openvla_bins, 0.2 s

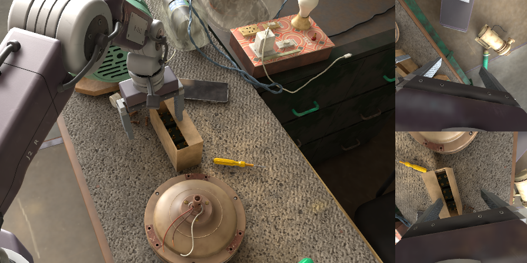R -99 -18 906, 0 57 82, -90 36 -25, 110. L -462 -145 698, -6 59 80, -94 -30 15, 110. Camera 829, 5 -59 -81

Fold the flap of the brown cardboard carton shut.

128 125 124 128 128 128 254 128 128 128 128 128 128 255
